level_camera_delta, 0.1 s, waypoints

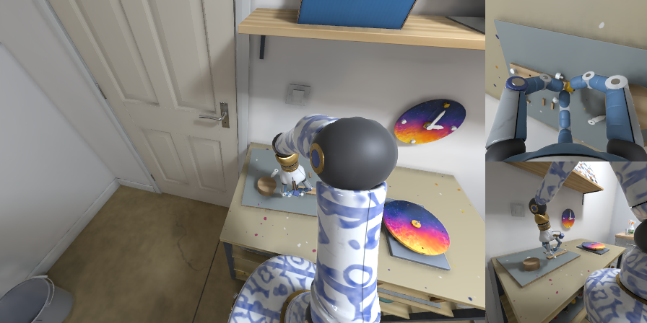R 214 617 402, 34 94 -6, -80 32 51, 13, tips 0 -13 130, 15 7 132, -13 5 131. Base. Camera 685, 0 74 67, 100 0 0

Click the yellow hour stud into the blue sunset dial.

R548497507487486471487t500500500i495499497m505501497 B500500501
